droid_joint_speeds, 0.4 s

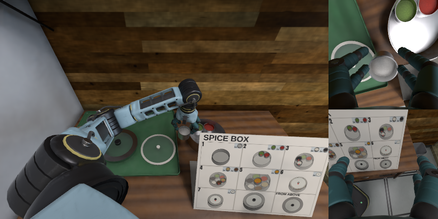R joints 9 55 6 142 -112 80 -82, 442 -199 296, 60 43 -68, 61 -80 4, 112, tips 19 -66 131, 19 66 131, -19 66 131, -19 -66 131. L joints 35 48 -31 107 -129 104 -31, 487 298 137, 15 8 -99, 45 -89 0, 49, tips 19 32 131, 19 -33 131, -19 -34 131, -19 34 131. Torso joints 730. Base. Head 45 42. Camera 113 59 636, 52 52 -67, 71 -71 0

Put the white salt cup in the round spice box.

[-0.01, 0.00, 0.00, 0.01, 0.00, 0.00, 0.00, 0.00, 0.000, 0.000, 0.000, 0.000, 0.000, 0.000, 0.000, 0.000, 0.000, 0.000, 0.000, 0.000, 0.46, -0.38, -0.47, -0.55, -0.03, -0.19, -0.30, 0.56, 0.000, 0.000, 0.000, 0.000, 0.000, 0.000, 0.000, 0.003, -0.001, 0.000, -0.002, 0.000, 0.002, 0.000, 0.000, 0.000, 0.00, 0.00]
